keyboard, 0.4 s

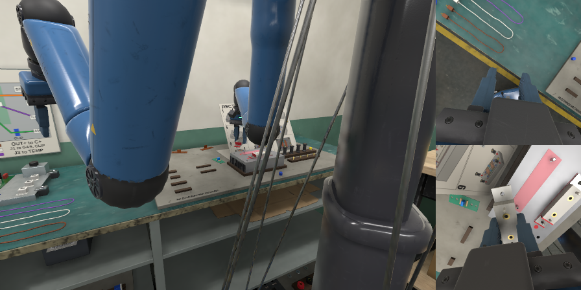R 102 249 926, -1 100 4, 93 3 -37, 27. L -366 97 476, -32 91 27, 65 0 76, 38. Base. Camera 386, 0 28 96, 100 1 0

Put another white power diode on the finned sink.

R> d53 f15 w16 k3 e35 j1 x11
